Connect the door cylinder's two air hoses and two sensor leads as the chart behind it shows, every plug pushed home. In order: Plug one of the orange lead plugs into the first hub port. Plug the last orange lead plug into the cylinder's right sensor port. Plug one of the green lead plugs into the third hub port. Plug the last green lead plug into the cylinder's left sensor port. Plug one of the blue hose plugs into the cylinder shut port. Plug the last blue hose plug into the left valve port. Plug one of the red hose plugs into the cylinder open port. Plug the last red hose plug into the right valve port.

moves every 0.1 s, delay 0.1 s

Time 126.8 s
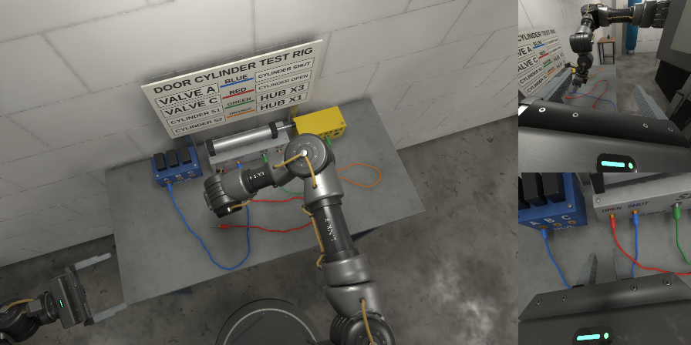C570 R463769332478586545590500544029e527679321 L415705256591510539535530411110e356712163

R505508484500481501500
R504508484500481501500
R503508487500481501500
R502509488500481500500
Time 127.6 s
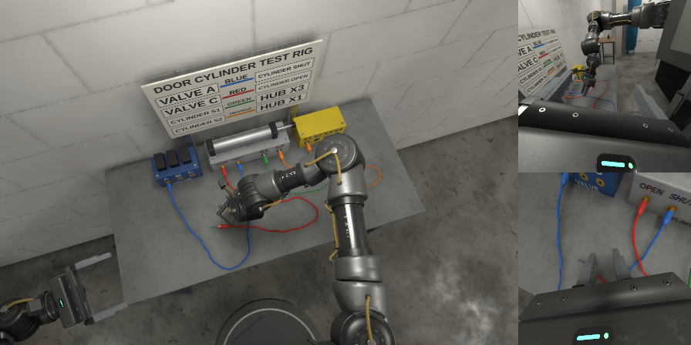C570 R466776320457586528554500584029e546685324 L415705256591510539535530411110e356712163

R503508486500481500500
R503508486500481500500
R504509485500481500500
R505509485500481501500
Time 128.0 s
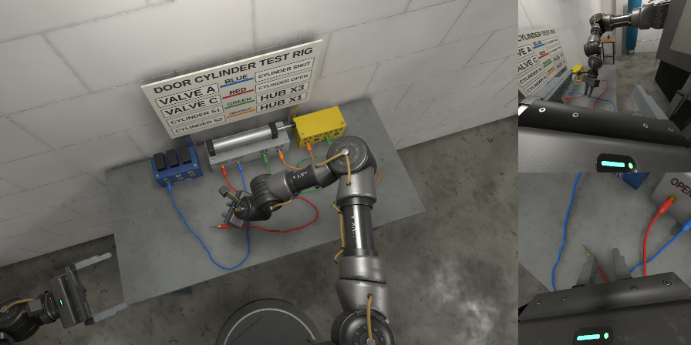C570 R467780314451586516530499595029e553689323 L415705256591510539535530411110e356712163

R505509484500481501500
R505509484500481500500e508504499
R505510484500482500500e504503499
R505509485500485500500
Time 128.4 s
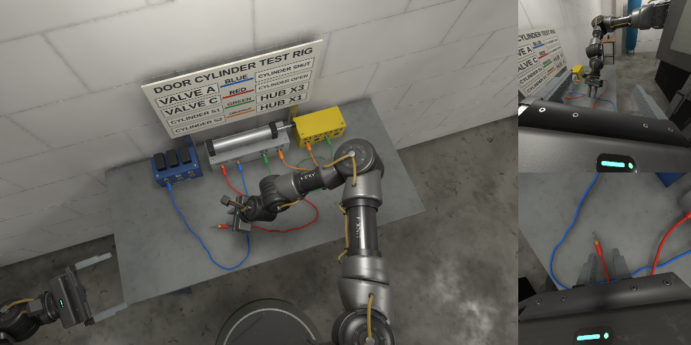C570 R470783308449586502503499600029e557691323 L415705256591510539535530411110e356711163

R504506490500491500500
hold
hold
R500500500
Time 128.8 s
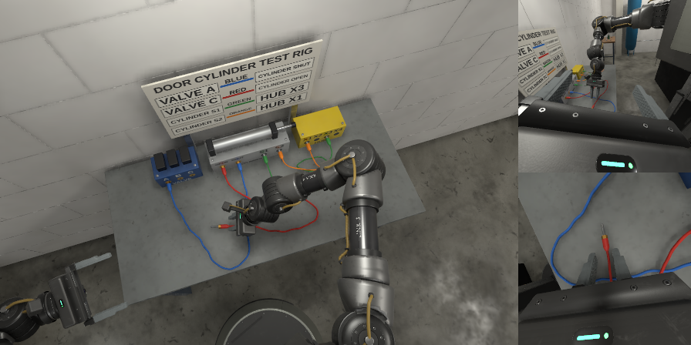C570 R471785305449586498495499600029e557692323 L415705256591510539535530411110e356712163

hold
R496505500
R490515500499500500500
R485523500
R483527500
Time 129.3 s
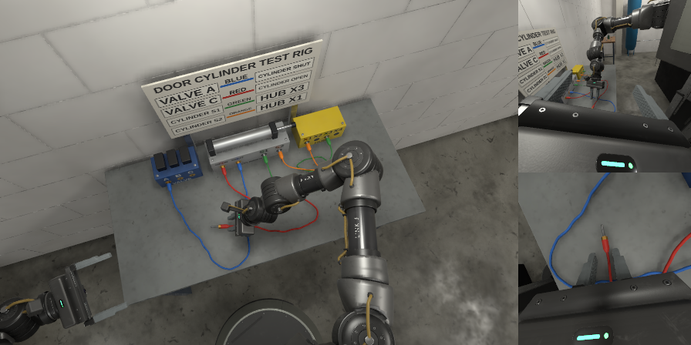C570 R468789305449586497495500600029e553696323 L415705256591510539535530411110e356712163

R485524500
R489518500
R494509500
R497504499
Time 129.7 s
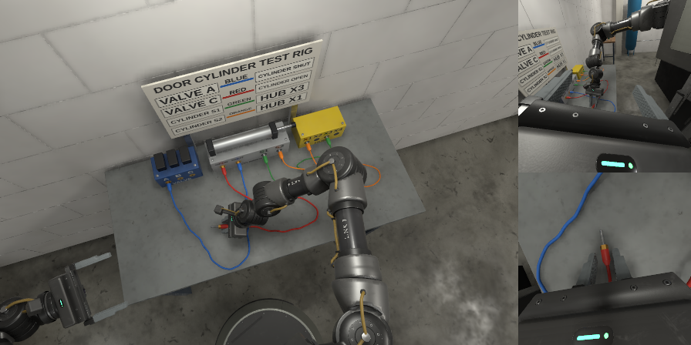C570 R462798305449586497495500600029e547701322 L415705256591510539535530411110e356712163

hold
hold
hold
R500499500500500500472
hold
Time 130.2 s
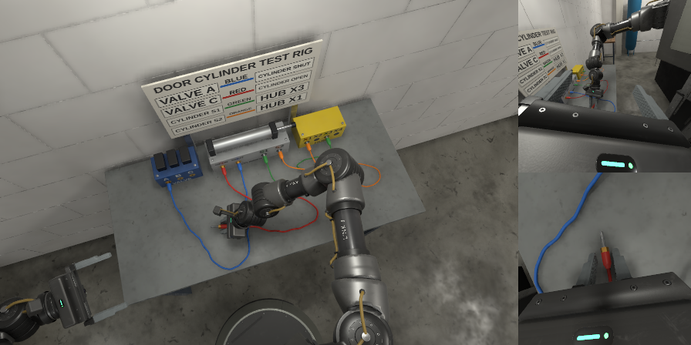C570 R462798305449586498495500600029e547702322 L415705256591510539535530411110e356712163

hold
hold
hold
hold
